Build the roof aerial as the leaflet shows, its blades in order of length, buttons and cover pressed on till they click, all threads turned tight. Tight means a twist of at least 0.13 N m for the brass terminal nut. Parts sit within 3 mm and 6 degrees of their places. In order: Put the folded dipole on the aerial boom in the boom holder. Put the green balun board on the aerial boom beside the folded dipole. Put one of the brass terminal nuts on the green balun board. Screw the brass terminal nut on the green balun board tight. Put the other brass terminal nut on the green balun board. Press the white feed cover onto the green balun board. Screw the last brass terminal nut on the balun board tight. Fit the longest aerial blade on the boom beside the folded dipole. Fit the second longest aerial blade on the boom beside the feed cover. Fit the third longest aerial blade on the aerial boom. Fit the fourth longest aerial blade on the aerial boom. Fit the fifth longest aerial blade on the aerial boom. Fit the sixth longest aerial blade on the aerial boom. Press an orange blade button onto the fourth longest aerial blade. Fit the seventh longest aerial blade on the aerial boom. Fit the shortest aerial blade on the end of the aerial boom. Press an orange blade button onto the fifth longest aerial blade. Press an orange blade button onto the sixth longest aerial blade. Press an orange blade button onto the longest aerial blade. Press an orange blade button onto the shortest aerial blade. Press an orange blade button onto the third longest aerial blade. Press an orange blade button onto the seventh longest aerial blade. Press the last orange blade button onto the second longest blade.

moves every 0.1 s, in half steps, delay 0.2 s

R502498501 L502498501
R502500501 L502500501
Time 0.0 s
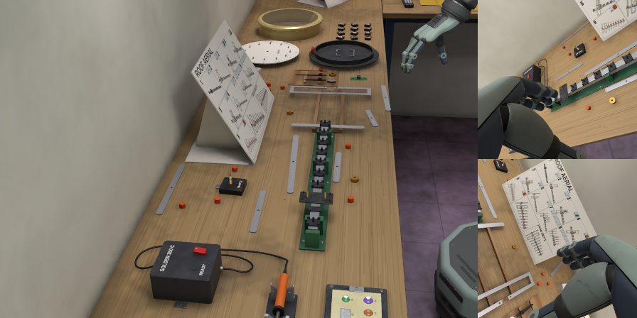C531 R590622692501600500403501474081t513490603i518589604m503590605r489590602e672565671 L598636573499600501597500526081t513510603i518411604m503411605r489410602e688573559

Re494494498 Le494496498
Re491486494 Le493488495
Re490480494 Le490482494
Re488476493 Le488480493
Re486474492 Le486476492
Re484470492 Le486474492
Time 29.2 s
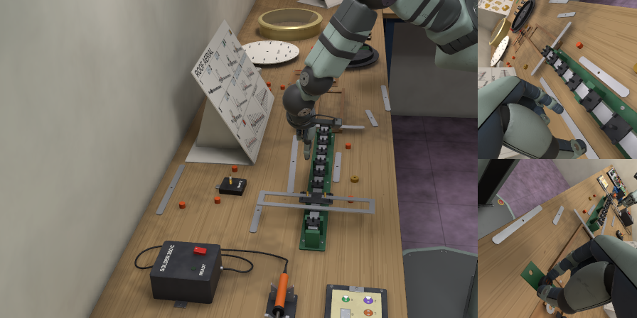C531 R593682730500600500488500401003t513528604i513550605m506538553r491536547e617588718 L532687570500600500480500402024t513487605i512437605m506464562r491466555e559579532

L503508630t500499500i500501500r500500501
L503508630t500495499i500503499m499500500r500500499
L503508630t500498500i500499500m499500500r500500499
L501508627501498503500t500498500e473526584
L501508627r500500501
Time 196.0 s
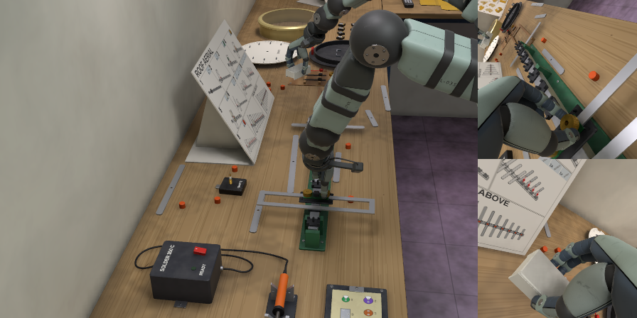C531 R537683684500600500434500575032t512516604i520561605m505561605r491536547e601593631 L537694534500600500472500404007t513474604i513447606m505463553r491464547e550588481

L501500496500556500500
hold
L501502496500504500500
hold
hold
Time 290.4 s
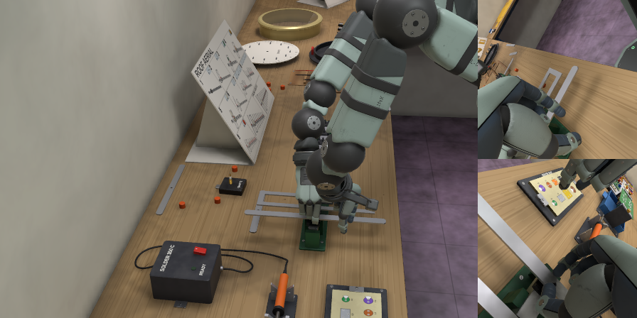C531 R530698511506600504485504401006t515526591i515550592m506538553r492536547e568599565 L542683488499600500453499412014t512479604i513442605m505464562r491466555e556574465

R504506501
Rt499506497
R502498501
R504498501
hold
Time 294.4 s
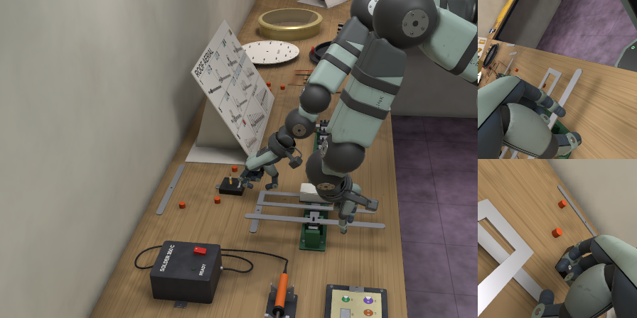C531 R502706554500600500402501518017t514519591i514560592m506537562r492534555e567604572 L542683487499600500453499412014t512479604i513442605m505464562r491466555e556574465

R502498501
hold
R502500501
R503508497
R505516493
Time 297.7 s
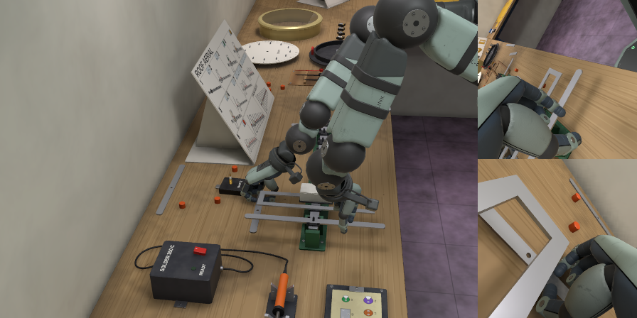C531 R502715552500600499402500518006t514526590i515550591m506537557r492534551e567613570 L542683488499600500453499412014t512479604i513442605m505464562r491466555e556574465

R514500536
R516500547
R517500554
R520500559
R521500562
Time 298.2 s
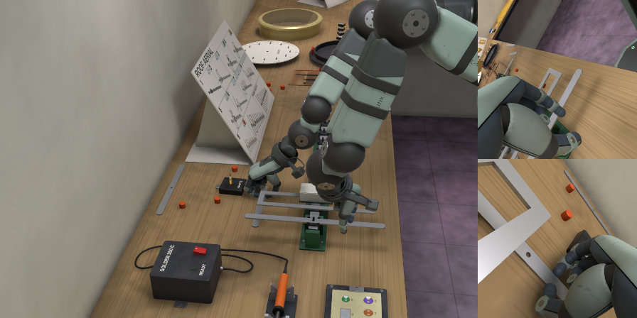C531 R504715559500600500402500518005t515526590i516550591m506537556r492535550e567610574 L542683488499600500453499412014t512479604i513442605m505464562r491466555e556574465

R521500560
R521500562
R519500561
R520500559
R521500560
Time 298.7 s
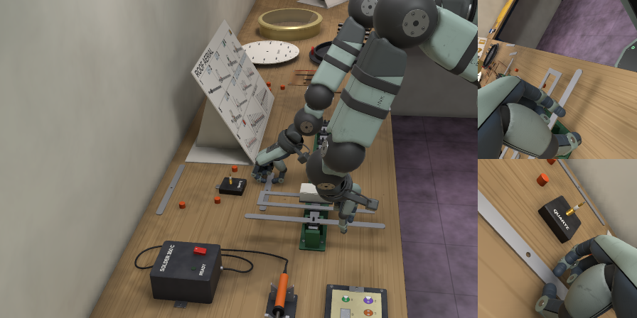C531 R509715575500600499402500518005t515526590i516550591m506537556r492535550e568606585 L542683488499600500453499412014t512479604i513442605m505464562r491466555e556574465

R521500562
R519500561
R520500559
R520500559
R517500554
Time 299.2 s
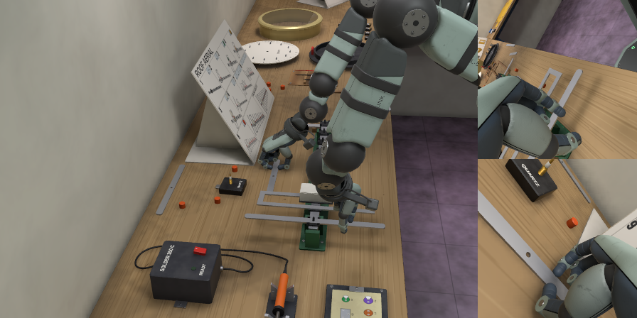C531 R514715591500600499402500518005t515526590i516550591m506537556r492535550e571604595 L542683488499600500453499412014t512479604i513442605m505464562r491466555e556574465

R515500544
R513502537
R511502526
R509504516
R503504508
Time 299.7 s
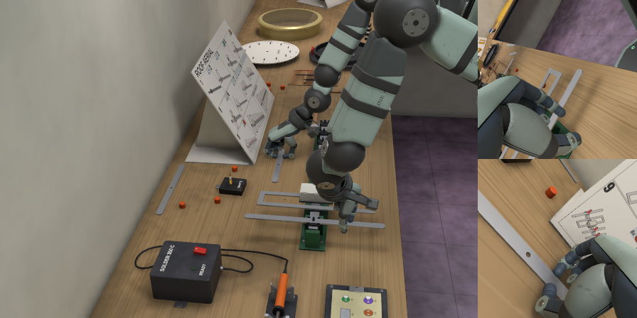C531 R518715604500600499402500518005t515526590i516550591m506537556r492535550e574603603 L542683488499600500453499412014t512479604i513442605m505464562r491466555e556574465

hold
hold
hold
R502500501
hold
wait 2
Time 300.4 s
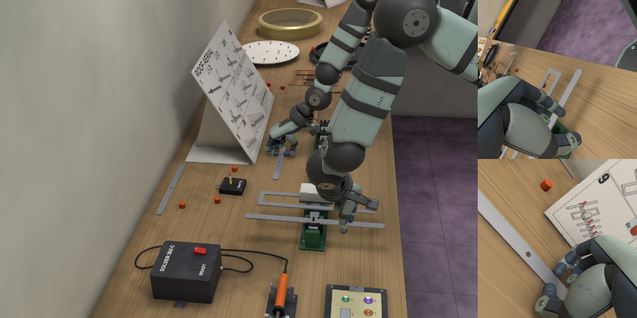C531 R518715607500600499402500518005t515525590i516550591m506537556r492535550e575603605 L542683488499600500453499412014t512479604i513442605m505464562r491466555e556574465

R502498501
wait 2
Rt499505499i500495498m500501499r500501499
Rt499504499i500496498
Rt500501500i500499500m500499500r500499500
R503500499t501500500i501500500m500499501r500499501
Rt501499500i501501500
Rt500498500i500502500
hold
Rt499496500i499504500
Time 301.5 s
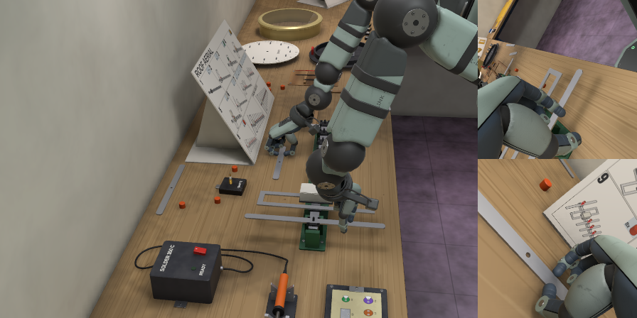C531 R518714607500600500402500518006t515525590i516550592m506536556r492535549e575603605 L542683488499600500453499412014t512479604i513442605m505464562r491466555e556574465

Rt499493501i498510500m500500502r500500502
Rt499495500i498511500m500500504r500499504
Ri498509500m500500505r500499504
Ri499506500r500499503
Ri499503500m500500503r500500502
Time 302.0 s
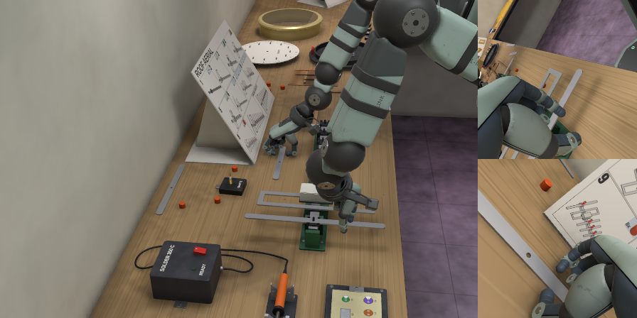C531 R518714607500600499402500518016t514519591i514559591m506536558r492534552e575603605 L542683488499600500453499412014t512479604i513442605m505464562r491466555e556574465

Rt500501500
Ri500500501
Ri500499501
Ri500498501
Ri500497500
Ri500497500
Ri500497500
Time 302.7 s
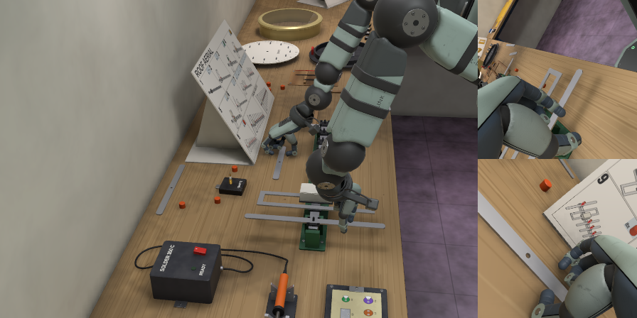C531 R518714607500600499402500518018t514519590i514563591m506536562r492534555e575603605 L542683488499600500453499412014t512479604i513442605m505464562r491466555e556574465

hold
Rt500499500
R503488499t500502500i500497500 L505500510
R503472499t500504500i500495500 L507502526
R502448501 L513504544
R502428501t500503500i500497500 L515508560500498500500
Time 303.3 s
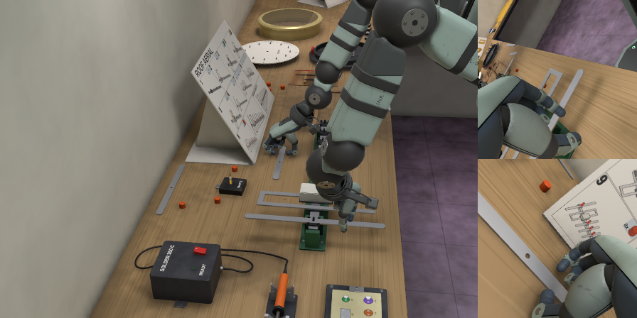C531 R518713606500600499402500518015t514520590i514558591m506536562r492534555e575602605 L542683489499600500453499412014t512479604i513442605m505464562r491466555e556574466

R512424496504482501500t500502500i500498500 L519510576
R533434487513454505500t501500500i500499500 L522512590500498500500
R551450479519436507500t500500499i500497499m500500499 L524512604
R563468476519432507500t500499500i500499500m499500500 L524514613502496501500
R569482471519430507500t500501500 L526516614
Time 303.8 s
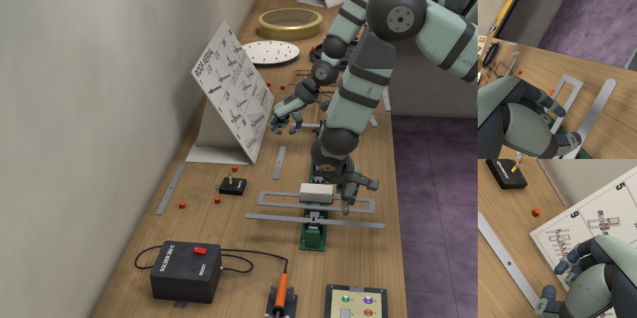C531 R523696605497600506400497496009t514524590i515554591m506536562r492534555e580587605 L547686509499600500454499411014t512479604i513442605m505464562r491466555e556575476

R572492470520430508500t500503499i500498499m500500499r500500499 L525518611500498500500
R572498470520430508500t500501500i500500501m500500501r500500501e512496518 L523524599499498502500
R574502471521428506500i500501500e510502517 L521532588
R573512473520428508500t500500501m500500501r500500501 L517538567502498501500e488548525
R569520471520430508500i500501500 L510542545e482550508
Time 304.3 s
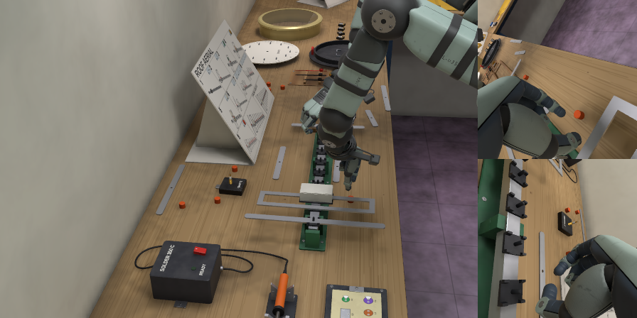C531 R541692598481597517424497436007t514525590i515553591m505536562r492534555e586580609 L553692539499600499456499410014t512479604i513442605m505464562r491466555e557581494

R558532473519434507500 L504538523502498501500e485544505
R547542480519440507500 L504530512e490534505
R532542489513458505500 L502518505e492522499
R519532495506482502500
R510520495
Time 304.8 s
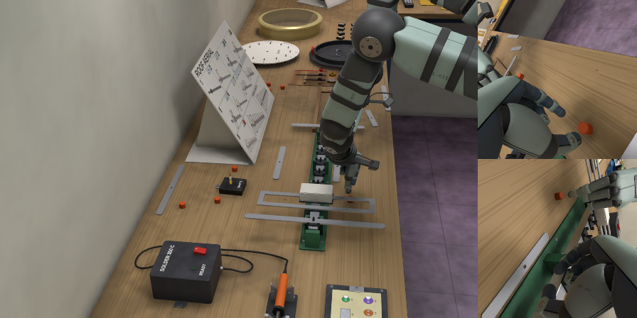C531 R556700592464592517473507404008t514525591i515554592m505536563r492534556e584586611 L555702549499600500457500410014t512479604i513442605m505464562r491466555e555592498

hold
hold
hold
hold
hold
R500498494 L501498496
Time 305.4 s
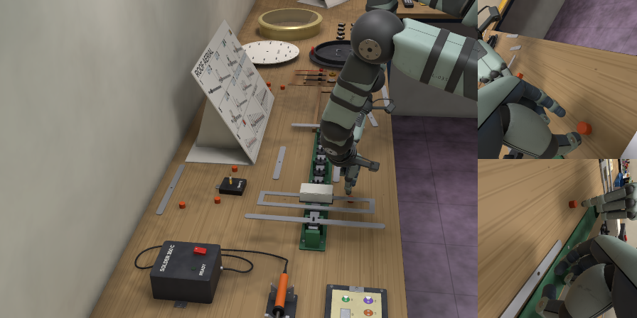C531 R558704591463591517477508403007t514525591i515554592m505536563r492534556e582590611 L555702549499600500457500410014t512479604i513442605m505464562r491466555e554593498

hold
hold
hold
R501500498
R498508499500498500500
R493516502
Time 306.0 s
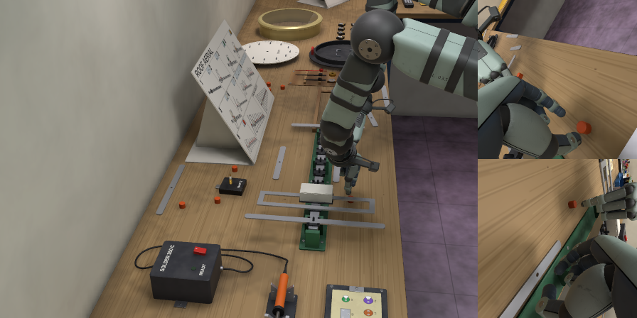C531 R557704591463591517477508403007t514525591i515554592m505536563r492534556e582590611 L555702549499600500457500410014t512479604i513442605m505464562r491466555e554593498

R488522502
R487524501502500501500
R490524498
R494522498
R496516499
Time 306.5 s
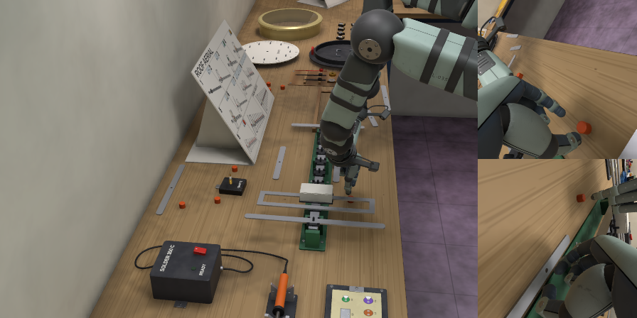C531 R555710592463591517478509403007t514525591i515554592m505536563r492534556e580595611 L555702549499600500457500410014t512479604i513442605m505464562r491466555e554593498

R498510499
hold
R503502499
L501500498
hold
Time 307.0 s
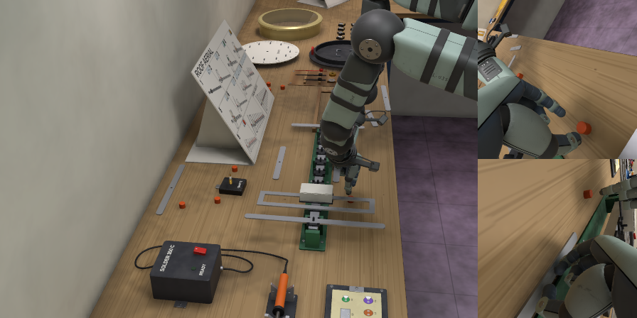C531 R554713591462591517478509403007t514525591i515553591m505536563r492534556e579599611 L555702549499600500457500410014t512479604i513442605m505464562r491466555e554593498

hold
R507502498i499501502
R512502498502500501500
R516502498
R521502495i499502502
R527502496500500496500
R532504495500500489500
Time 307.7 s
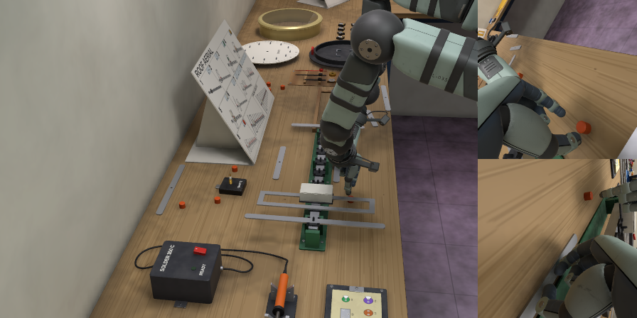C531 R555713591462591517478509403007t514525591i515553591m505536563r492534556e579599611 L555702549499600500457500410014t512479604i513442605m505464562r491466555e554593498

R535504494500500485500
R542504493498500478500
R543504493498500473500
R543504493496500473500
R542504493496500473500
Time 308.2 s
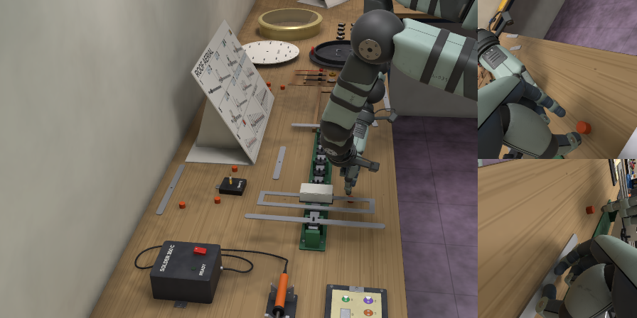C531 R561713590469594516478509403007t514525591i515553592m505536563r492534556e579597610 L555702549499600500457500410014t512479604i513442605m505464562r491466555e554593498

R542502493497498475500
R539502494497498480500i499502501
R535502494500500485500
R530502495501500487500
R523502496
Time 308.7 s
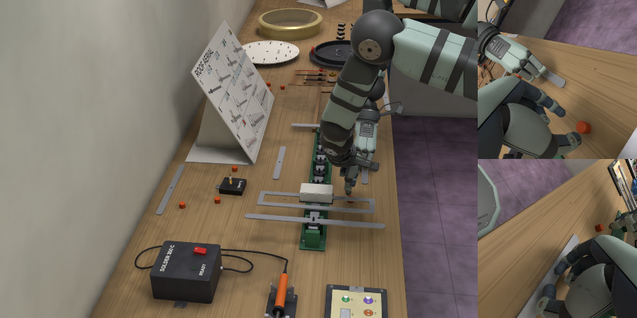C531 R573713588493599511481509402007t514525591i515554592m505536563r492534556e578595608 L555702549499600500457500410014t512479604i513442605m505464562r491466555e554593498

R516502498500500496500
R512502498
hold
R505500498
R505494498
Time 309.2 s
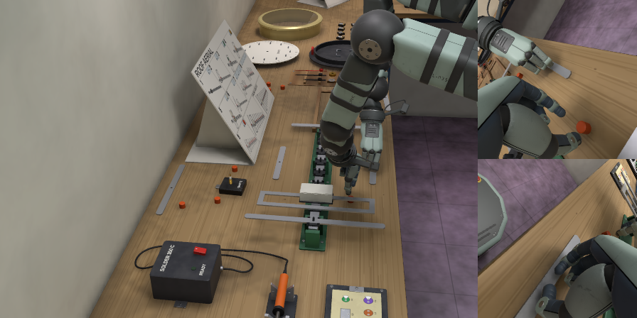C531 R577713587499599510481510402008t514525591i515554592m505536563r492534556e578595607 L555702549499600500457500410014t512479604i513442605m505464562r491466555e554593498

R504488500
R503482499
R501480496i500499499
hold
R501494498
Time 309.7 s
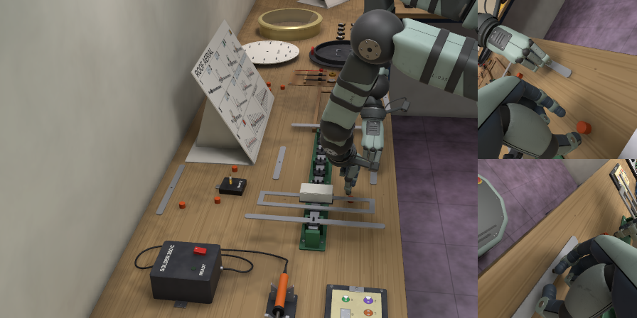C531 R578711587499599510481510402008t514525591i514555593m505536563r492534556e579593607 L555702549499600500457500410014t512479604i513442605m505464562r491466555e554593498

hold
Ri500499500
R503500499 L501500498
L501510496
L503520497
